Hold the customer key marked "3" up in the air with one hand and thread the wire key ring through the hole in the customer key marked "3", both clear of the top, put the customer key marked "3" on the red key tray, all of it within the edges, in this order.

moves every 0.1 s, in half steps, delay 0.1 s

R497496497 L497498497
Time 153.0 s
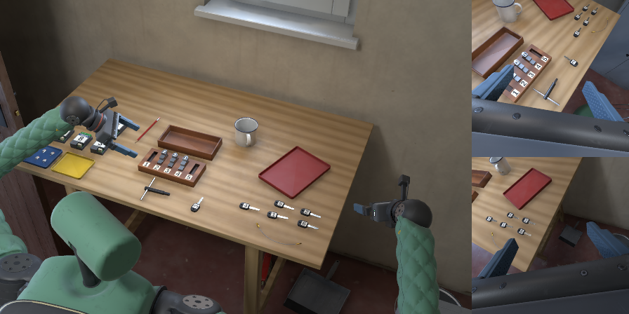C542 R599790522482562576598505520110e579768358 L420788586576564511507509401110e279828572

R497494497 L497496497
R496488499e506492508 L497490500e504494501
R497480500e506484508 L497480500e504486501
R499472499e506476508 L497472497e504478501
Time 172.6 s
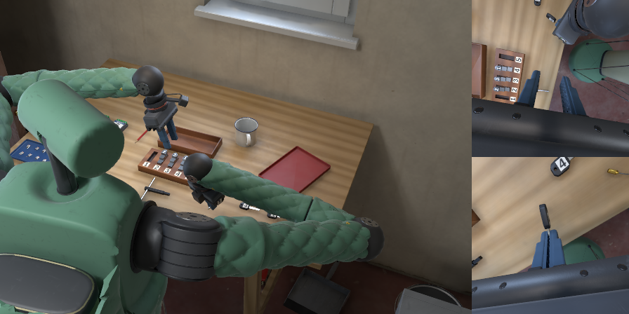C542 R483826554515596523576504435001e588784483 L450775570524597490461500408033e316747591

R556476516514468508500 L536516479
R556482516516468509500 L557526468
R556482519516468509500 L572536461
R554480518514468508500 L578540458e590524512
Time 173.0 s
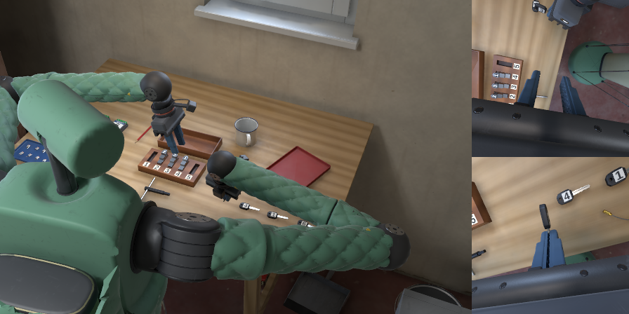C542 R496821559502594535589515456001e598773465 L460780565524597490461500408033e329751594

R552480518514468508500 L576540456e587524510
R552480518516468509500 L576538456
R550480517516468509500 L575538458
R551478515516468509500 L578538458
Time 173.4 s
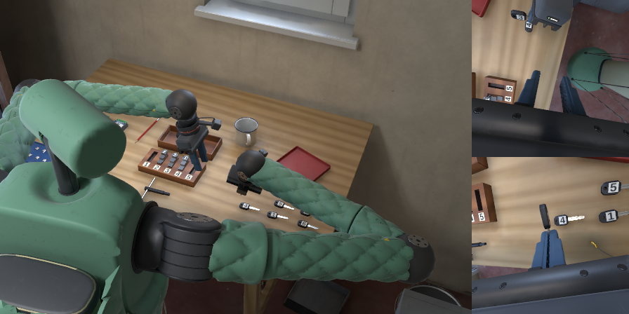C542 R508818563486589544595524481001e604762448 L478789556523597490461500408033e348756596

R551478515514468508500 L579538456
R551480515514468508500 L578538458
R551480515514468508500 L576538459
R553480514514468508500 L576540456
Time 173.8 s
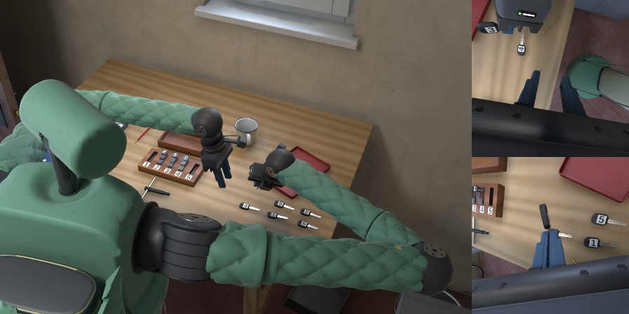C542 R520814567469582547595531508001e607754436 L496799547523597490461500408033e368762594

R551480512514468508500 L575536458
R553478514516468509500 L576538456
R550478514516468509500 L576538459
R550478514514468508500 L576538459
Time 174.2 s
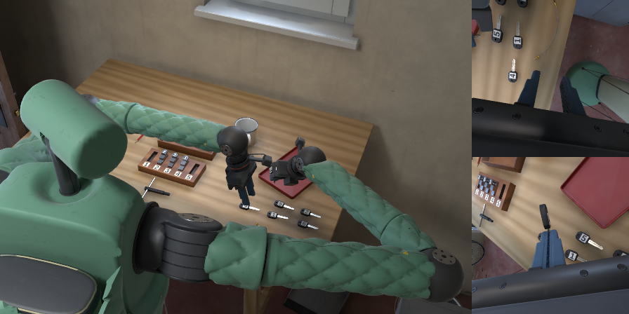C542 R532810570452574546587535534001e608750430 L514808538523597490461499408033e387767590

R549478512514470508500 L575538458
R539480509513474507500 L568546462
R527486503510482504500 L556556470
R511492502504490501500 L530562482
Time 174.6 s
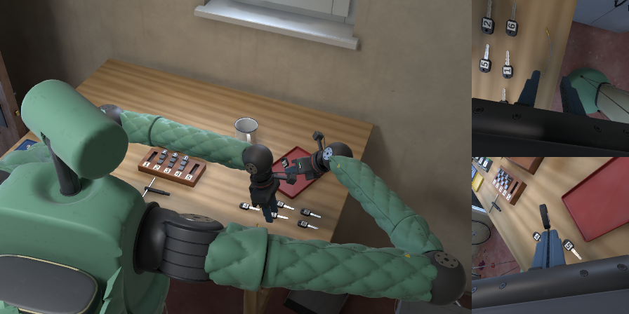C542 R542806573439567542576536554001e608750429 L531819530523597490461500408033e402772583

L511558491
L501548496
R496496499 L500532497
L500516497
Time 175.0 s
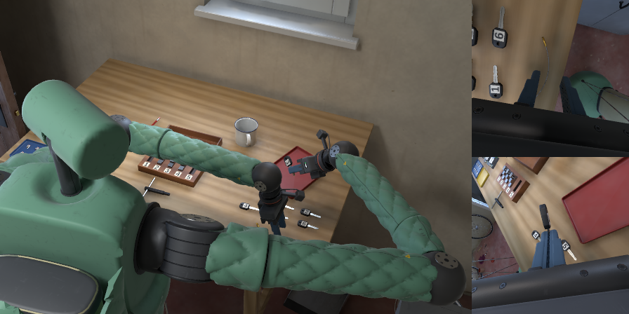C542 R543806573437566541574535557001e608750429 L534831529524597490461500408033e404778581

L500504497
hold
hold
hold
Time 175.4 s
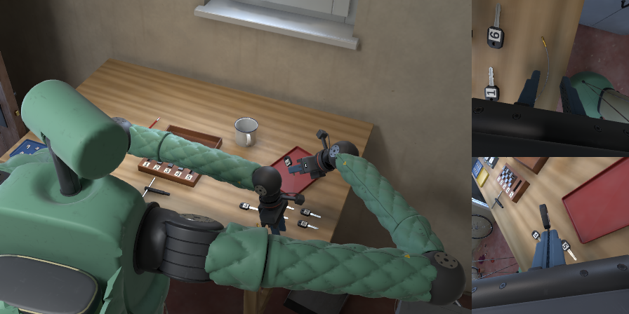C542 R543806573437566541574535557001e608750429 L534832528524597490461500408033e404778581

hold
L497496500
R496496499 L496494502
hold
hold
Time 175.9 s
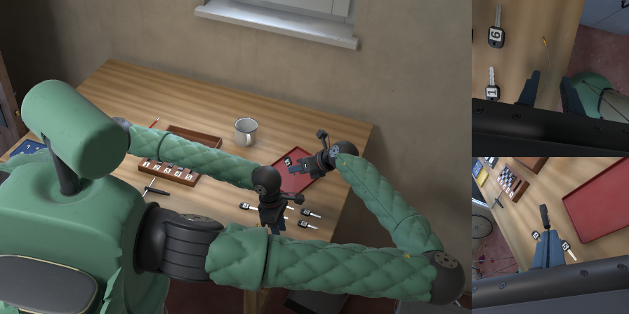C542 R543806574437566541574535557001e608750430 L534832529524597490461500408033e403778581

hold
L504518496500494500487
L510536495500488500485
L507536496500490500500
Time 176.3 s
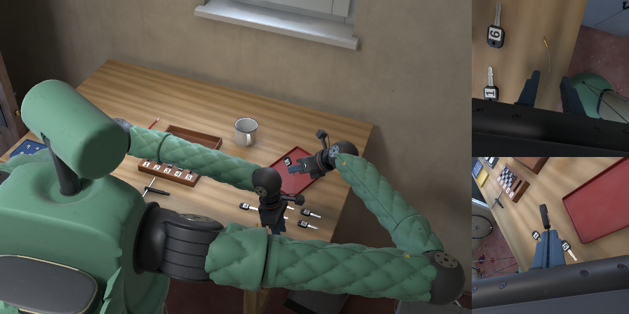C542 R543806574437566541574535557001e608750430 L535836528524597491466500406030e404780579

L503526497501494499500
L500522497
L499518499
L499510499
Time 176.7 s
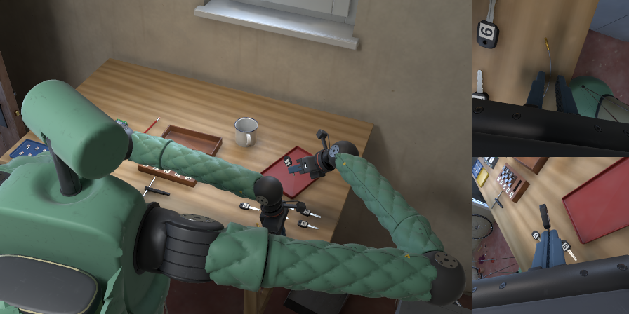C542 R543806574437566541574535557001e608750430 L536842528525597492468500405018e405783578

hold
L499502499500500500482
hold
hold
hold
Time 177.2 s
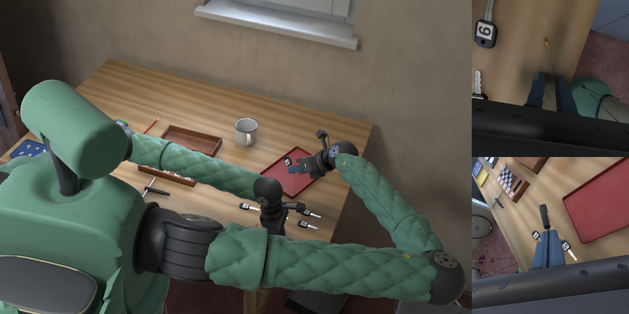C542 R543806573437566541574535557001e607750430 L536842528525597492468500405016e405783578

hold
hold
L500486503
L500468508
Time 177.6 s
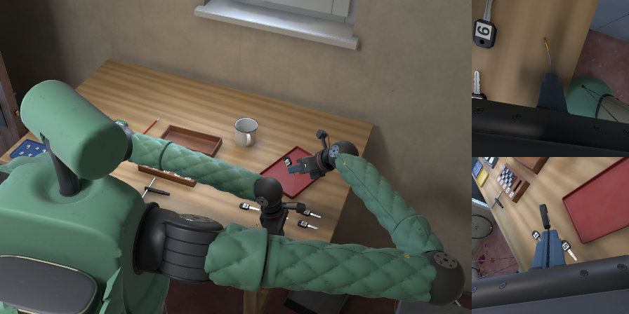C542 R543806573437566541574535557001e607750430 L536842528524597492468500405000e405783578

L499444510
L496428513500498500500
L488426516500490497500
L478430521501482496500
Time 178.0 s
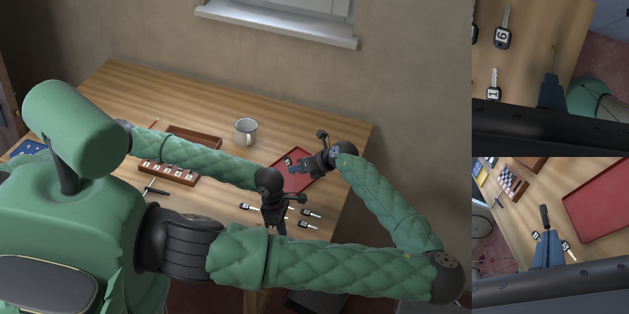C542 R543806574437566541574535557001e608750430 L536830531525597492470500405000e404777581

L467442524501474496500
L460454525500468494500
L456462524501466493500
L456464524501464493500
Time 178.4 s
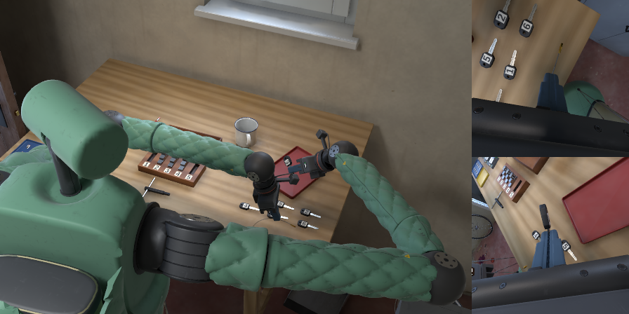C542 R543806574437566541574535557001e608750429 L529819536530595498490501400000e394774586

L458466521500466494500
L457466523500466494500
L456464524503466494500
R496496496 L456464524503466494500
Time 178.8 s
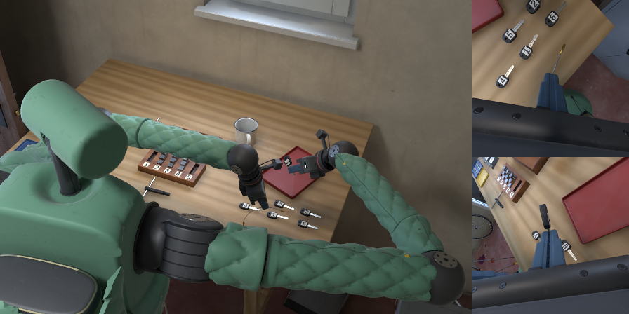C542 R543806574437566541574535557001e608750429 L520812542534594508517502401000e385774588

R485500489 L457466523500466494500
R475504480 L455466521500466494500
R461508469 L454464523503466494500
R452512461 L457466523503468494500
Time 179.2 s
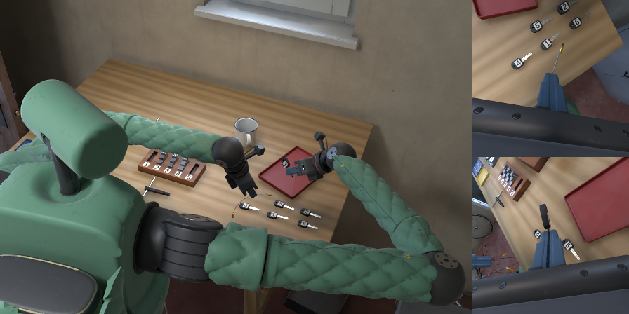C542 R540807571438567541575535556001e608749427 L510804547535592517542501409000e377773590

R448514457 L466472525501470496500
R449514458 L477480525501474496500
R459510465 L494492519500486497500
R471508476 L503500511500496500500
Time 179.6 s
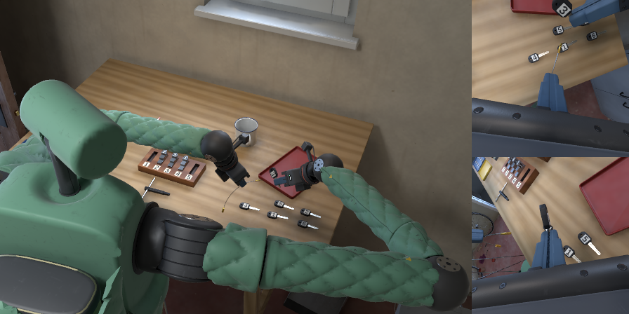C542 R529810562438567541575535556001e608748423 L504799553534591525560500420000e373773591

R483504486 L504500504
R491498495
hold
hold
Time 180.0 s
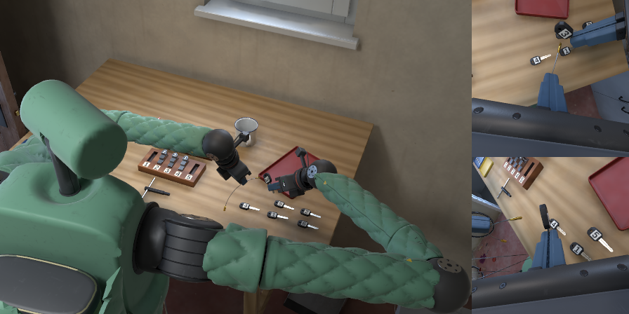C542 R527812559437566541574535557001e608747423 L505800554534591525560500420000e374773590

hold
hold
hold
hold
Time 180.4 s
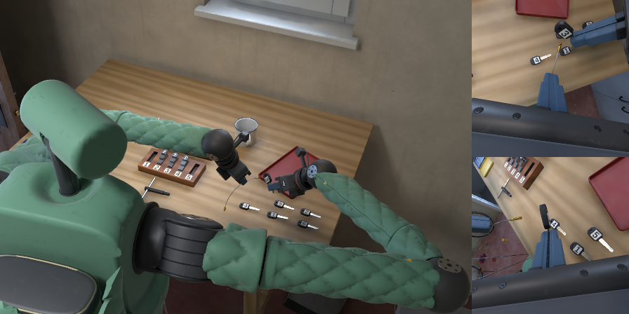C542 R526811559437566541574535557001e608747423 L505800554534591525560500420000e374773590

R494492489503496500500 L501498493500490500500
R492486479504494498500 L504498490500480500500
R492486482503494497500 L505498486501478499500
R490490488 L504496487501478499500
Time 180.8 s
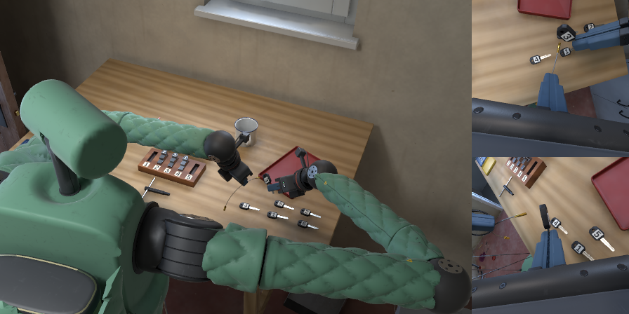C542 R526810557437566540573534559001e608745420 L506800553531591529568500426000e378775589

R488494492 L501496493500486500500
R490494493
L496498499
hold
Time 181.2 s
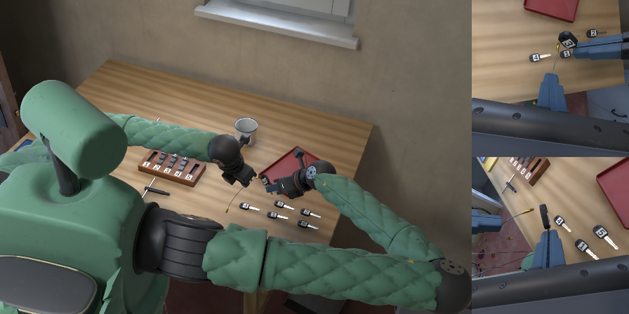C542 R524809555437566540573534560001e608745420 L507800551529591531574500432000e380775589

hold
hold
hold
hold
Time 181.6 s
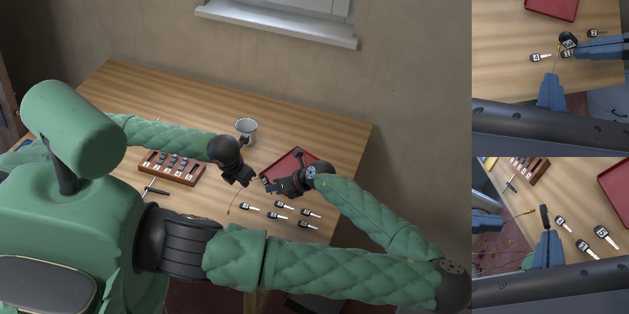C542 R524809555437566540573534560001e608745420 L507800551529591531573500432000e380775589

L501496499
L504496498
L504496498
L504498498
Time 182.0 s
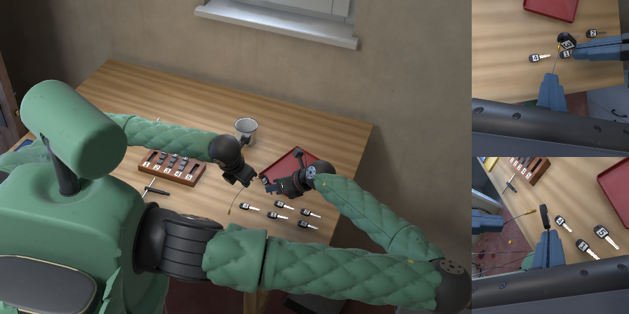C542 R524809555437566540573534560001e608745420 L508800551529591531573500432000e381775589

hold
hold
hold
hold
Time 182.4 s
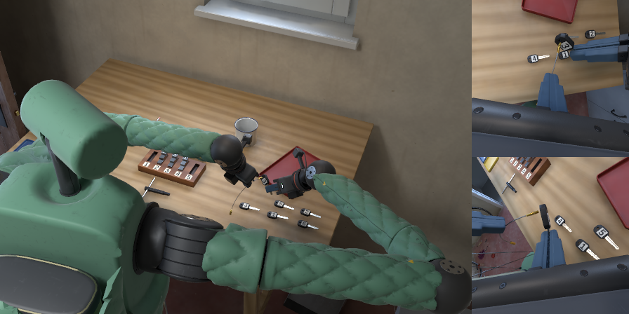C542 R524809555437566540573534560001e608745420 L509800551529591531573500432000e382775588

L501498501
L504498504
L506500505
L507500507
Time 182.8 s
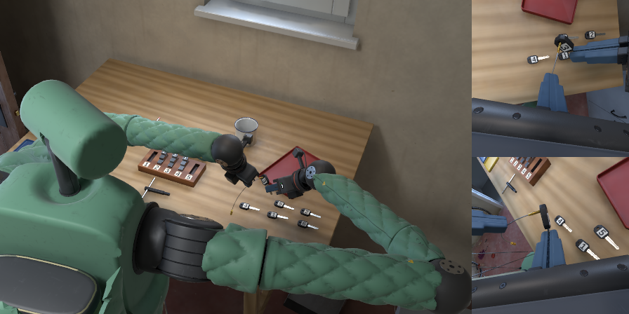C542 R524809555437566540573534560001e608745420 L509800552529591531573500432000e382775588

L507502507
L507502507
L509502508
L510502510
